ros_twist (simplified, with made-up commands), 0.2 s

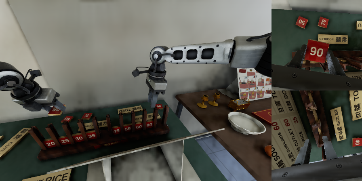R 488 -171 206, -3 9 -100, 100 -4 -3, 30. L 536 243 203, 42 -10 -90, -19 -98 2, 49. Base. Camera 128 -19 499, 84 -18 -51, -21 -98 0

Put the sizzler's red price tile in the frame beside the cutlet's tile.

right_twist: {linear: {x: -0.055, y: 0.011, z: 0.111}, angular: {x: 0.65, y: 0.38, z: -0.46}}
right_gripper: {position: 0.030}
left_twist: {linear: {x: -0.110, y: -0.255, z: 0.076}, angular: {x: 0.09, y: -0.41, z: -0.75}}
left_gripper: {position: 0.036}
cmd_vel: {linear: {x: 0.000, y: 0.000}, angular: {z: 0.00}}
